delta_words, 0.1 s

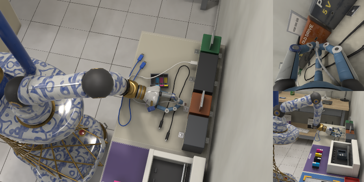R 127 1263 535, 95 25 -21, -24 97 3, 3, tips 0 -16 146, 6 4 143, -5 4 143. Base. Camera 1303, -3 90 43, 100 4 0

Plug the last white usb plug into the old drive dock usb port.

R right 5 near 2 cw 1 tipright 1 open 14t500524486i477487481m524486480 B500500500
